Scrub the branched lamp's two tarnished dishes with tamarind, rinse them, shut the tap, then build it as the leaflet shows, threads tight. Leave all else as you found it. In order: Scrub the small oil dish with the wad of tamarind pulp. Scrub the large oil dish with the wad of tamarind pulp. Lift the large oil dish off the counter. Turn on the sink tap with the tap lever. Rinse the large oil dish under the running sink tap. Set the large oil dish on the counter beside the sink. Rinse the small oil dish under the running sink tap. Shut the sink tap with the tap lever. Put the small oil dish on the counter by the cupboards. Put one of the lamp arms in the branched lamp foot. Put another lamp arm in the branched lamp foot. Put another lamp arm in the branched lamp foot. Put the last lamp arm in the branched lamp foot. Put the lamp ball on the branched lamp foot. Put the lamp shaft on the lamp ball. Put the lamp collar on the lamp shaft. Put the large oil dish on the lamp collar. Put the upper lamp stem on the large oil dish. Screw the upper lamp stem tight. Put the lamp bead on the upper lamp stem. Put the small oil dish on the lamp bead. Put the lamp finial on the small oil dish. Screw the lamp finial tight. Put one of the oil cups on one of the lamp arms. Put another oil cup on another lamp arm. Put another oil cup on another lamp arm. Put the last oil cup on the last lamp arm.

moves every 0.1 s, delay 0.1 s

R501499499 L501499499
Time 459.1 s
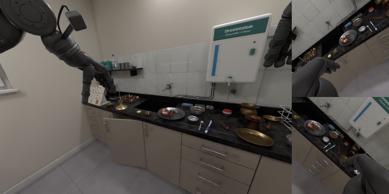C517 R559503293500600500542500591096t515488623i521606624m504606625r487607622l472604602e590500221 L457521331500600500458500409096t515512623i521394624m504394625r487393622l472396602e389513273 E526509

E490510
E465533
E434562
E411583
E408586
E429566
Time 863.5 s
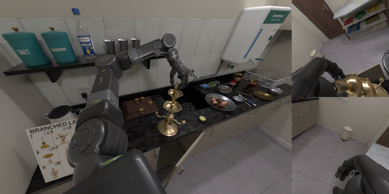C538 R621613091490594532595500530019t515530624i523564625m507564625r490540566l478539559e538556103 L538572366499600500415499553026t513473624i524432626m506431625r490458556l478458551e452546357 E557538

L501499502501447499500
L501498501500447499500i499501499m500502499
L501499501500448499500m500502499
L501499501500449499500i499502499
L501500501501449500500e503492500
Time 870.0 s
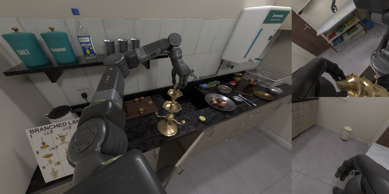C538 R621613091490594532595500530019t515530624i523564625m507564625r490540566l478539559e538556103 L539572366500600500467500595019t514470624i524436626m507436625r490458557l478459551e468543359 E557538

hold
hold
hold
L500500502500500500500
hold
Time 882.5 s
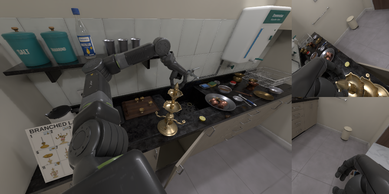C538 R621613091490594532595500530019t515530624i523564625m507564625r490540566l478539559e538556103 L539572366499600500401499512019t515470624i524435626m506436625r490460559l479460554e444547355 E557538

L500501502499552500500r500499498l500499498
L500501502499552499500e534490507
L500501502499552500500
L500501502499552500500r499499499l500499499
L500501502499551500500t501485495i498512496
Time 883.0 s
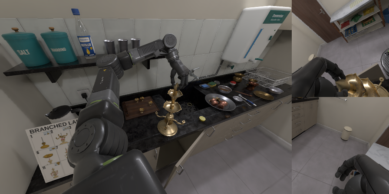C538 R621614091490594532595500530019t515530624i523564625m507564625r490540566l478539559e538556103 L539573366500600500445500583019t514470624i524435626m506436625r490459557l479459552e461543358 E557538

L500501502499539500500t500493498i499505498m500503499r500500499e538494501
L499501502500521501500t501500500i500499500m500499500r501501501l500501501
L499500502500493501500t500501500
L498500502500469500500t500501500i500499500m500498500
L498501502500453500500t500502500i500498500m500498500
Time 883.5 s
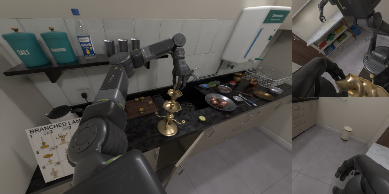C538 R621613091490594532595500530019t515530624i523564625m507564625r490540566l478539559e537556103 L538573366499600499461500592024t514472624i524433626m506434625r491460558l478460553e466543359 E557538

L499500502501448500500e451507495
L500500501501447500500t500501500
L501499501500447499500
L501500501500448499500m500502499
L502499501500448499500
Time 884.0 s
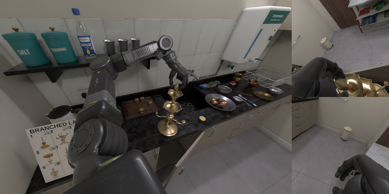C538 R621613091490594532595500530019t515530624i523564625m507564625r490540566l478539559e538556103 L538573366498600500405499530027t514473624i524431626m506431625r491460558l478460553e447547356 E557538

L501499501500448499500m500502499
L501499501500448499500
L501499501501449499500i500499500e497495498
L502499500501449500500m500500501
L502499500500449500500r500500501l501500501
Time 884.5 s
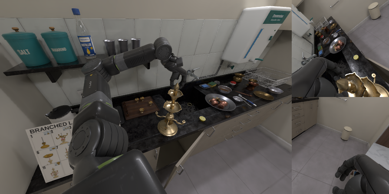C538 R621613091490594532595500530019t515530624i523564625m507564625r490540566l478539559e538556103 L538573366499600500415499447026t514473624i524430626m506433624r491460558l478460553e443547354 E557538

L502500501500449500500t501501500i500501499r500500502l501501503
L502500502500449500500r499499504l500501504e532476504
L501501501500449501500t501500500i500503499m500501500r499500507l500501506
L501500501500461501500t500496500i500505500m500505500
L501500501500479501500
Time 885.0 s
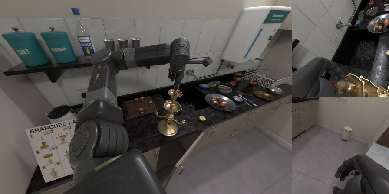C538 R621613091490594532595500530019t515530624i523564625m507564625r490540566l478539559e538556103 L539573365500600500479500402025t515473624i524433625m506434625r490460565l479461559e457537356 E557538

L500501502500507501500t500501500i500504500m500505500
L499501502499531501500i500505500m500500499
L499501502499546500500t501493498i499502499m500503498l500500499
L499501501499551500500t501485496i498506498m500506497r500500497l501500497
L500501501500551500500t502479494i498510496m500510496
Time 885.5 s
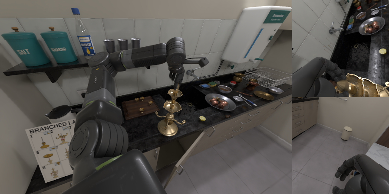C538 R621613091490594532595500530019t515530624i523564625m507564625r490540566l478539559e538556103 L539573365499600499438499421021t515472624i524435625m506437625r490460565l479461559e448544355 E557538

L501501501500552500500t501482495r500500497
L501501501499552499500i499512496m499509497r500500497l501500497e485510496
L500501501499552499500
L500501501499552500500i498511497r500500497
L500501501499552500500r500499497l500500498
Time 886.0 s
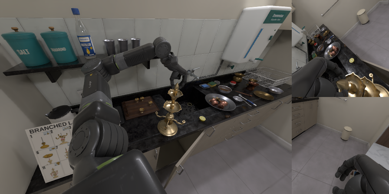C538 R621613091490594532595500530019t515530624i523564625m507564625r490540566l478539559e538556103 L539573366499600501400499495019t515470624i524435625m506437625r490460561l479461555e442548354 E557538

L500501501498552500500
L500501502498552500500e530489507
L500501501499552500500i499512496r500499498l500499498
L499501501499552500500
L499501501499552500500
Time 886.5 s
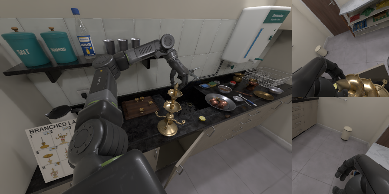C538 R621613091490594532595500530019t515530624i523564625m507564625r490540566l478539559e538556103 L539573366500600500431500573019t515470624i524435625m505437625r490459557l479460552e457544358 E557538

L499501502499551501500r499499499l500499499e549490503
L499501502499537501500
L499501502500519501500
hold
hold
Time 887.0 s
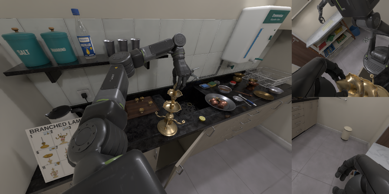C538 R621613091490594532595500530019t515530624i523564625m507564625r490540566l478539559e537556103 L539573366500600500476500597019t515470624i524435625m505437625r490458556l478459551e470541359 E557538

hold
L500500502500500500500
hold
hold
hold
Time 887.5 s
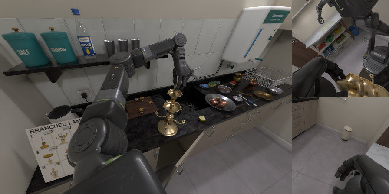C538 R621613091490594532595500530019t515530624i523564625m507564625r490540566l478539559e538556103 L539573366500600500477500597019t515470624i524435625m505437625r490458556l478459551e471541359 E557538

L500500502500500500500
hold
hold
hold
Lt500486496i498510498m500508497r500499499l500499500
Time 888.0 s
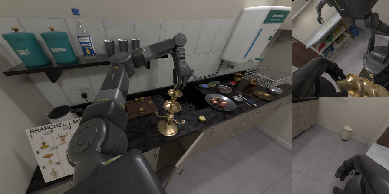C538 R621613091490594532595500530019t515530624i523564625m507564625r490540566l478539559e538556103 L539573366500600500477500597019t515470624i524435625m505437625r490458556l478459551e471541359 E557538

L499500502t500494499i499504499m500503499
L498501502500499501500t500501500i500499500m500499500r500501500l500501500
L498501503500485501500m500499500r500501501l500501500
L498501502500466501500t500501500i500498500m500498500
L498501502500452500500t501501500
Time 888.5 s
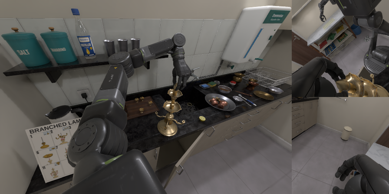C538 R621613091490594532595500530019t515530624i523564625m507564625r490540566l478539559e537556103 L538573366499600500460500591023t514472624i524433625m505434625r490458557l478459551e465542359 E557538

L498501502500448500500e452507495
L500499502500448500500
L501499501500447500500m500503499
L502499501500447499500i500501499
L501499501500448499500m500504498
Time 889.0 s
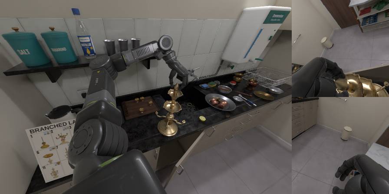C538 R621613091490594532595500530019t515530624i523564625m507564625r490540566l478539559e538556103 L538573366498600500404498529025t515473624i524432625m505433626r490458557l478459551e447546356 E557538

L501499501500448499500
L501499501501448499500
L501499501501448499500
L501499500501449500500e507489501
L501500500500449500500
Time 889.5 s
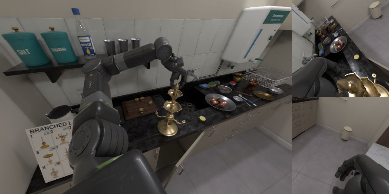C538 R621613091490594532595500530019t515530624i523564625m507564625r490540566l478539559e538556103 L538573366499600500416499446024t515473624i524432625m505435624r490458557l478459551e443547354 E557538

L502500501500449500500
L502500501500448500500
L502500501500449500500i500499501m501500501r500501507l501501506e539473503
L501500501500463501500t500501500i500503500m501503501r500502509l501502509
Li500504500m501498501
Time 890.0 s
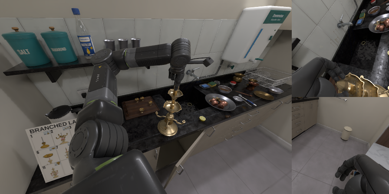C538 R621613091490594532595500530019t515530624i523564625m507564625r490540566l478539559e538556103 L539573365500600500480500402025t515474624i524432625m506435625r490460562l478461556e457536356 E557538

L500501502500510501500i500505500
L499501502499533500500i500504500
L499501502499547500500t500498500i499500500m500502500
L499500502499550500500t501490498i499503499m500506498r500499499l501499498
L500501501500551500500t502483496i498507498m499509497r500500497
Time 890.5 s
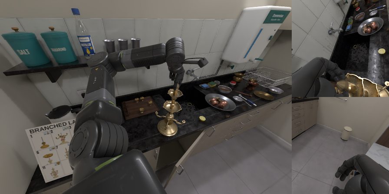C538 R621613091490594532595500530019t515530624i523564625m507564625r490540566l478539559e538556103 L539573366499600499437499422022t515472624i524434626m506436625r490460565l478461559e447543355 E557538

L501501501499552499500t502482495i499510497m499509497l501499497
L501501501499552499500t501483495i499512496r500500497
L501501501499552499500i499513496m500508497r500500497l501500498e496504499
L500501501499552500500r500500497l500500498
L500500501499552500500i498512497r500500497l500500498
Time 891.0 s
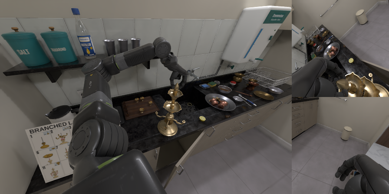C538 R621613091490594532595500530019t515530624i523564625m507564625r490540566l478539559e538556103 L539573366499600500400499497019t515470624i524434625m506438625r490460561l479460555e443548354 E557538

L500501501499552500500
L500501501499552499500r500499497l500499498e529491507
L499501501499552500500
L499501501499552500500
L499501501499552501500r500499498l500499498e547489505
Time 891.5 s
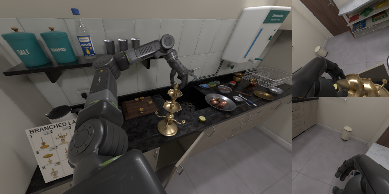C538 R621613091490594532595500530019t515530624i523564625m507564625r490540566l478539559e538556103 L539573366500600500432500573019t514470624i524434626m506437625r490459558l478459553e457544358 E557538

L499501501499551501500t502486496i498510497m500507498r500499499
L499501502499537501500t501494499i499504499m500503499l500500499
L498501502t500501500i500499500m500499500r500501501l500501501
L497501502500491500500
L497501502500468500500t500502500i500498500m500498500
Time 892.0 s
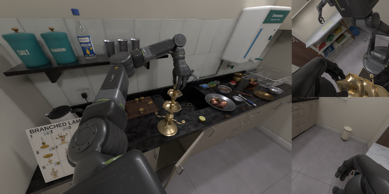C538 R620614091490594532595500530019t515530624i523564625m507564625r490540566l478539559e537556103 L538573366500600500472500596022t514471624i524433626m506436625r490459557l478459552e469542359 E557538

L497501502500453501500e455505497
L499500502500448501500
L500500501500447500500
L501500501500448499500m500503499
L501500501500448499500
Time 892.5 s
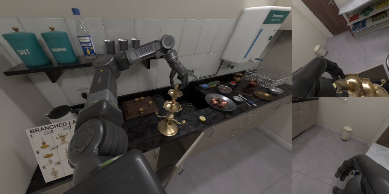C538 R621613091490594532595500530019t515530624i523564625m507564625r490540566l478539559e538556103 L538573366499600500411499545026t514472624i524431626m506432626r490460557l478459552e449546356 E557538

L501499501500448499500m500503499
L501499501500448499500m500503499
L501499501500448500500e489500496
L501499501501449500500m500503499
L501499500501449500500m500502499
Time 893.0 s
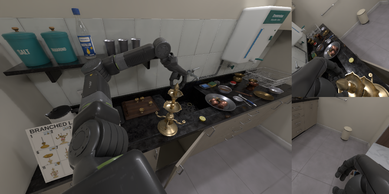C538 R621613091490594532595500530019t515530624i523564625m507564625r490540566l478539559e538556103 L538573366499600499408499462025t514473624i524431626m506435625r490460557l478459552e442547354 E557538

L502500500500449500500
L502500501500448500500m500501499e525477504
L501500501500448500500
L501500501501449501500t501501500i500503499m501499500r500500507l501501507
L501500501500463501500i500507499m501498501r500500509
